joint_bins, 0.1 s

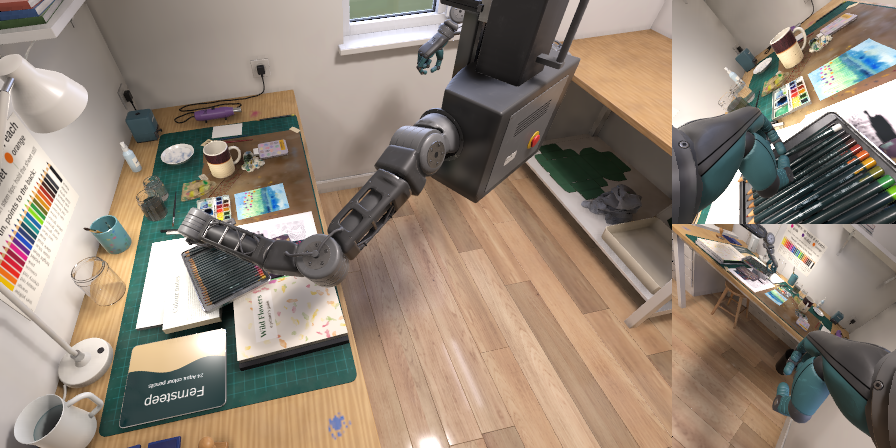R joints 26 71 -12 112 104 -82 -41, 450 -332 989, 0 0 -100, 35 94 0, 6, tips 18 32 106, 18 62 108, 6 43 74, -10 40 66. L joints -18 65 22 78 88 -56 -38, 446 664 803, -1 2 -100, -98 19 1, 0, tips 18 -37 106, 19 -54 108, 6 -45 64, -10 -42 56. Torso joints 364. Base. Camera -364 818 1678, 52 -42 -75, -66 -75 -5

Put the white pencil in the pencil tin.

128 128 128 128 128 128 128 16 128 128 128 128 128 128 128 128 128 128 128 128 129 127 127 127 128 129 127 0 128 128 128 128 128 128 128 128 128 128 128 128 128 128 128 128
